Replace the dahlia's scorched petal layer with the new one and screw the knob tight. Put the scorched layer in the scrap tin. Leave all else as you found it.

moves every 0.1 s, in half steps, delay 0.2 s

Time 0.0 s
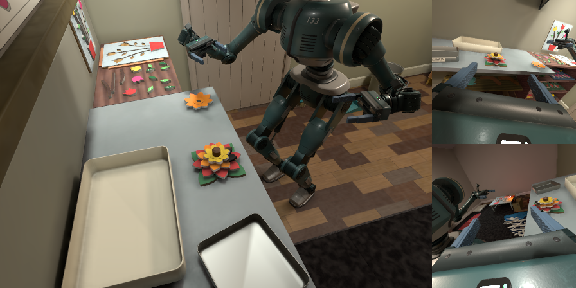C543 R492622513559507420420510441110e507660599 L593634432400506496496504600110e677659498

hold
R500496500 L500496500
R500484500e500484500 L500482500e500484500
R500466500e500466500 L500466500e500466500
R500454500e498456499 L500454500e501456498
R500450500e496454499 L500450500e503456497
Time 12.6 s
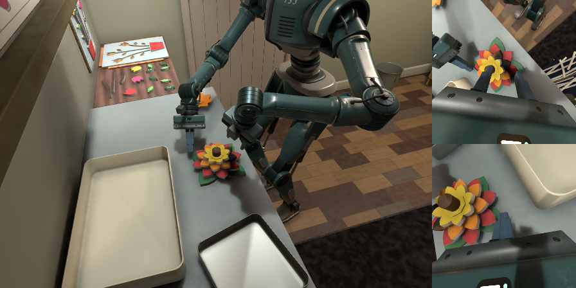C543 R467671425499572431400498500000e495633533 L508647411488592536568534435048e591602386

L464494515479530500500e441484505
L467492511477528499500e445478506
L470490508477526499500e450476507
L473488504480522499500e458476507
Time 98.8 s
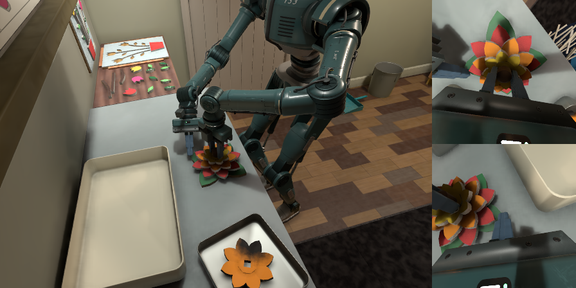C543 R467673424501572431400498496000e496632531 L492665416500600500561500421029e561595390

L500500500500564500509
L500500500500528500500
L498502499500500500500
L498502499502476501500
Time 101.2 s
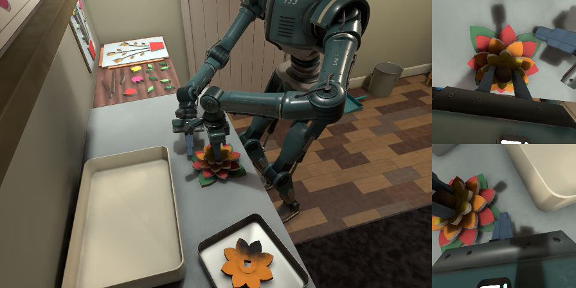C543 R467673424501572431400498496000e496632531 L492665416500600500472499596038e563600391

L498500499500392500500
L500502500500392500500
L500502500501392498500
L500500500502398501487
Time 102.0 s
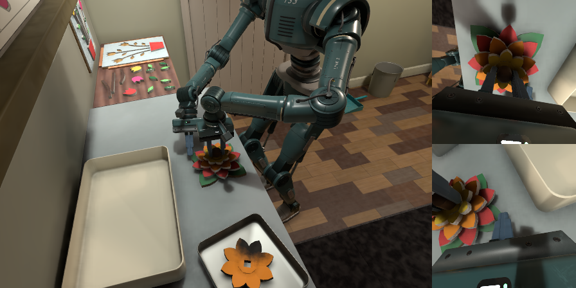C543 R467673424501572431400498496000e496632531 L493665416499600501403500477029e564604392

L498500499
L498500499500500500500
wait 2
L498500499500546500508
L498500499500592500500
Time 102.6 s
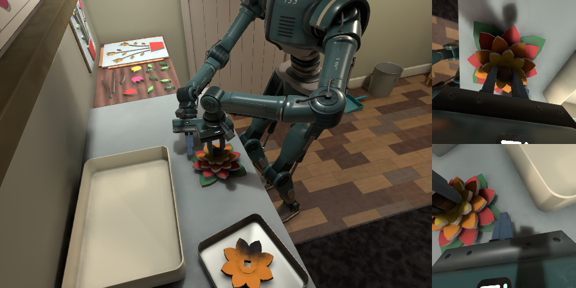C543 R467673424501572430400498496000e496632531 L492665416499600501405500470029e564604392

L500500500500610500500
L499500502500612500500e495484496
L499502502500612500500
L497502500500610500500
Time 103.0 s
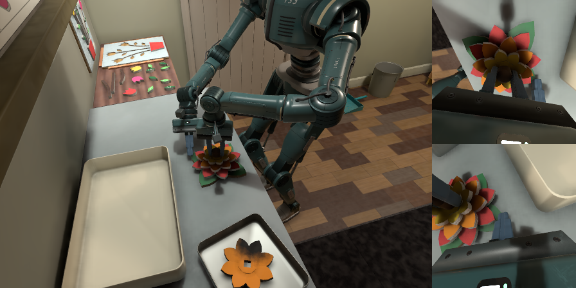C543 R467673424501572431400498496000e496632531 L492665415500600501403500524029e563603392

L500502500500610500500
L499500502499612502500
L499500502499612502500
L497500500502608501500
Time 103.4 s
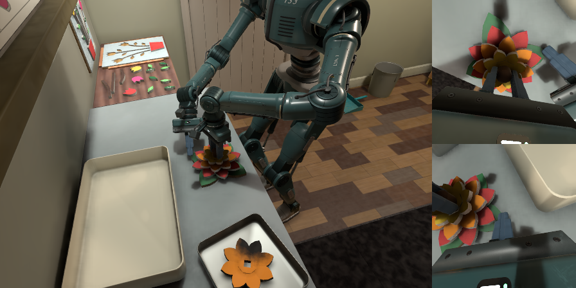C543 R467673424501572431400498496000e496632531 L493665416500600501453499588029e563600391

L497502500502590501500
L497500500500570503500
R500500497500500500500 L500500503500480500500
hold
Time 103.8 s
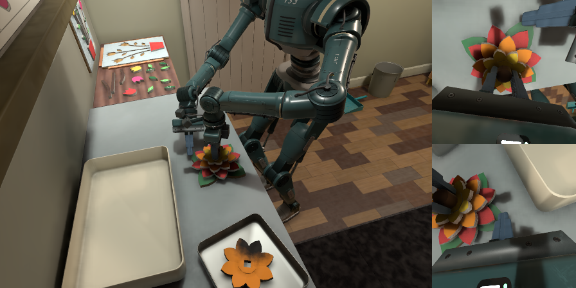C543 R467673424501572431400498496000e496632531 L492665415500600500526500596030e562599391

L498502499
hold
hold
R500506500 L501500498500510497507
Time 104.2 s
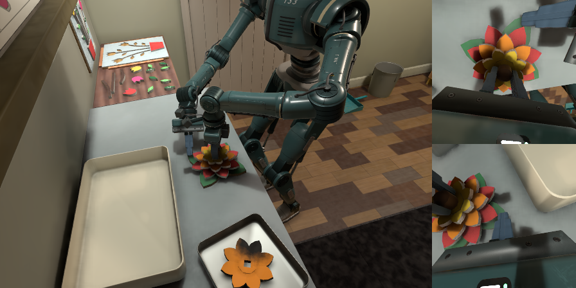C543 R467673424501572431400498496000e496632531 L492665415499600501518499598029e563599391

R500510500 L501500498500520497500
L502500501501526498500
L500502503500528500500
L500500503500528500500
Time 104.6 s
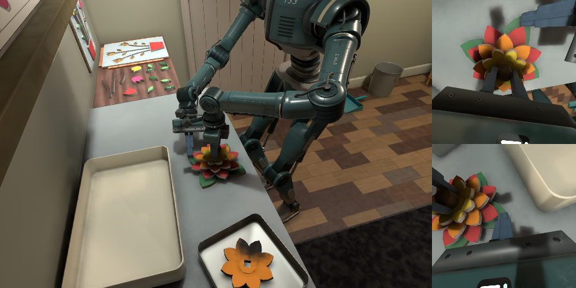C543 R467673424501572430400498496000e496632531 L492665415500600500524500597029e562599391

L500500503501528498500
L499502504503528500500
L499502504503528500500
L499502507503520500500
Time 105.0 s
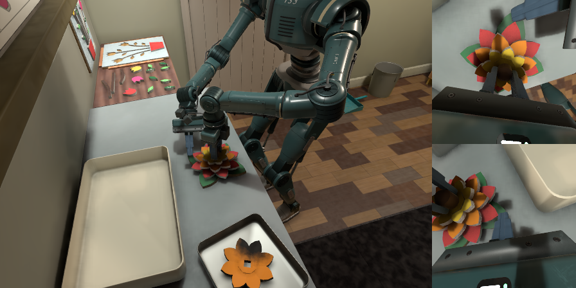C543 R467673424501572430400498496000e496632531 L492665415500600500542500591029e562599391

R500510500 L499502507503512500500
hold
hold
L500500500500500500500
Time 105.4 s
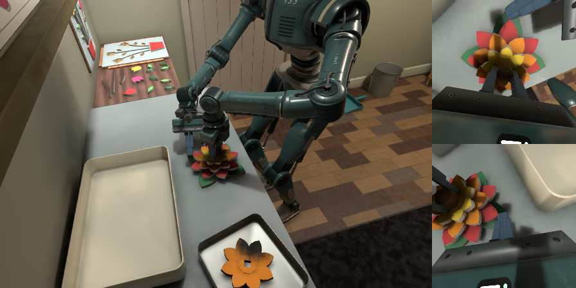C543 R467673424501572430400498496000e496632531 L492665414500600500551500586029e562598391

hold
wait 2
L498502499500500500517
hold
L500500500
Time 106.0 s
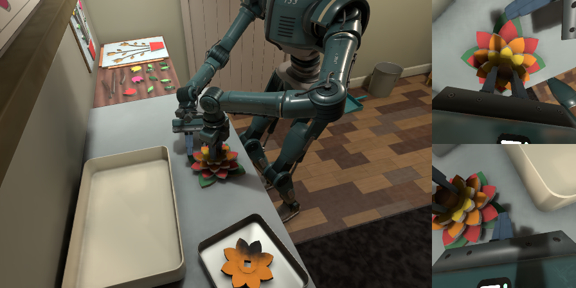C543 R467673424501572430400498496000e496632531 L492665414500600500551500586029e563598391

L500500500
L498500499500502500506
L499492502503504500500
L501478506503504500518
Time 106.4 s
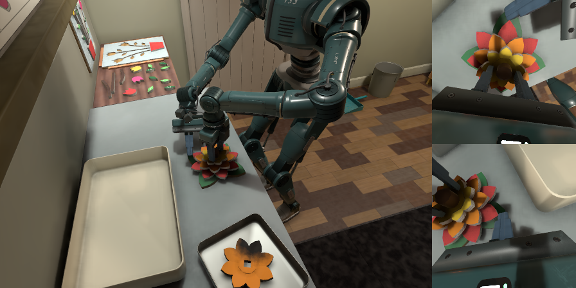C543 R467673424501572430400498496000e496632531 L492665414500600500551500586050e563598391

R500502503 L505458507498502506500
R499488504 L506442505493500515500
R499466507 L512444505491500524500
R500444513500500500540 L518454507487500531500
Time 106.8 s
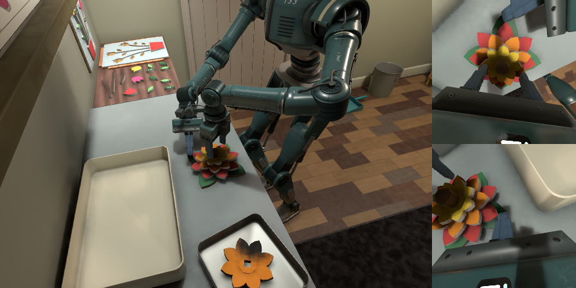C543 R467673424501572431400498496000e496632531 L493658415497600499553503585070e564597390

R498434527500500500540 L519460508485500534500
R497430541500500500540 L519460508485500534500
R497432550500500500540 L518462507487500531500
R499436548 L518466507487500528500
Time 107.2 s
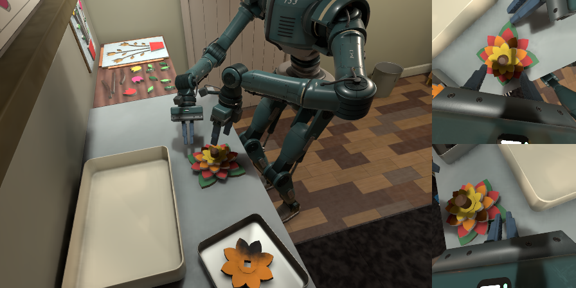C543 R467661429501572431400498496014e492631535 L497648417474596489550523583070e574593386

R499450538 L513474506489500522500
R498466524 L507484504494500513500
R498484512 L504492501498500506500
hold
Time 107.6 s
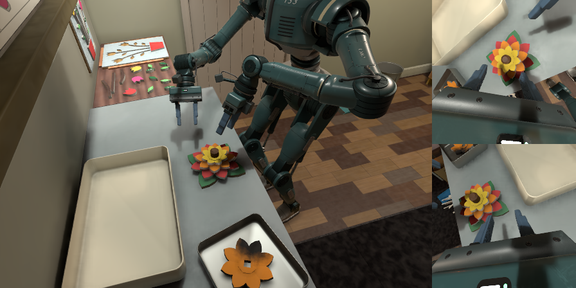C543 R467649438501572431400498496050e487631544 L500641419456588481544540581070e584591384

hold
hold
hold
hold
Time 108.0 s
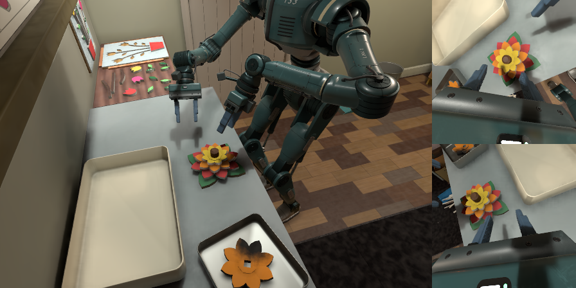C543 R466647439501572431400498496050e487630545 L500640419454587481543541580070e585591384

hold
hold
hold
hold
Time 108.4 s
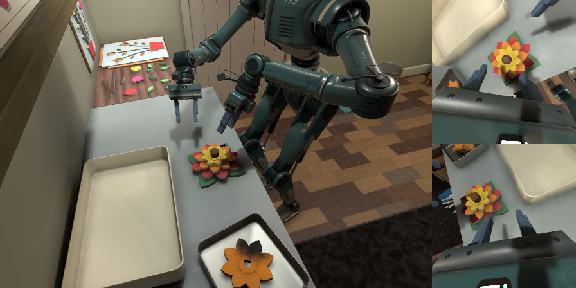C543 R466647439501572431400498496050e487630545 L500640419455587481543541580070e585591384

hold
hold
hold
hold
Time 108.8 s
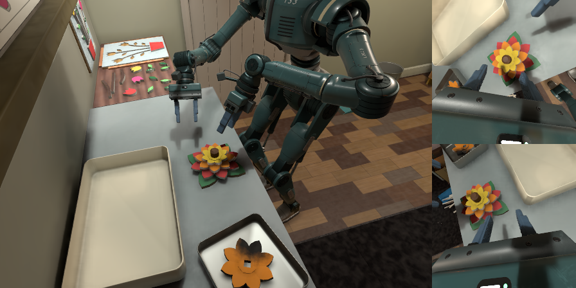C543 R466647439501572431400498496050e487630545 L500640419455587481543541580070e585591384

done
